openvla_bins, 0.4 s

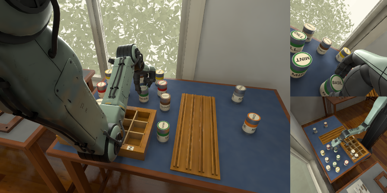R -9 -46 921, 3 79 61, 52 -54 66, 50, tips 19 21 149, 31 90 150, 8 90 150, -14 48 80. Base. Camera 622, -3 -79 -61

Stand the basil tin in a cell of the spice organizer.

128 132 131 129 127 129 89 128 128 128 128 123 128 128 122 128 128 128 128 128 128 128
